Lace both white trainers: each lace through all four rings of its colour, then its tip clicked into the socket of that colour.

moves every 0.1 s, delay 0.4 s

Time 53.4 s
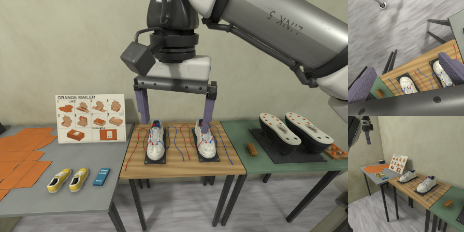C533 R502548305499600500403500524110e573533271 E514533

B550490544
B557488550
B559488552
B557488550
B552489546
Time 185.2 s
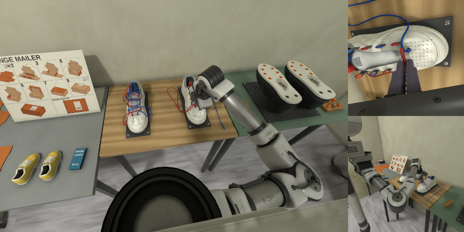C554 R529631358495593537523537410004e582605267 E491554

R499505503497495513500
R500506502497496512500
R501505502497498508500
R503502503496502502500
R507502504495506497500
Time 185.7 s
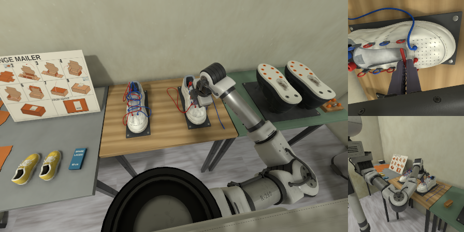C554 R527632361487593535525537410004e581606269 E491554

R510502505494508494500
R511502505494509490500
R510501505495509488500
R507500503498507490500
R505500501500504493510
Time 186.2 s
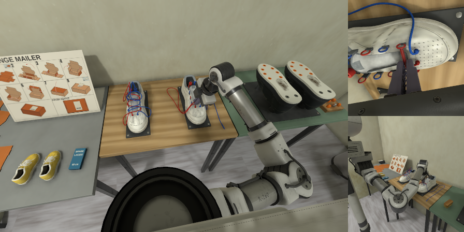C554 R528634363477593529520533408004e580608270 E491554

R503499500501501496506
hold
hold
R500498499
R499495498
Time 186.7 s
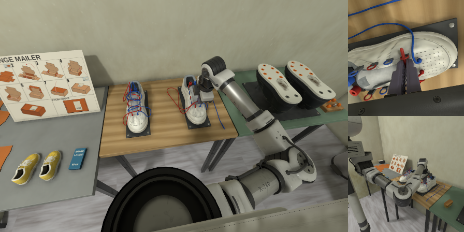C554 R533635365495597524512524404004e580601276 E491554

R500490496501500500503
R503492496507500501500
R505496497513500502500
R504499499510500502500
R502500500504500501500
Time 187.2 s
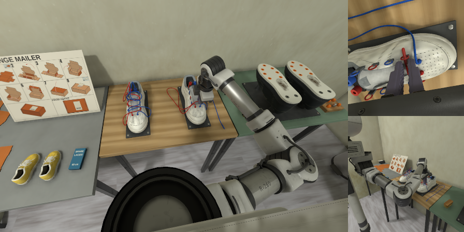C554 R533634364497597524513524404010e580600276 E491554

hold
hold
hold
hold
hold
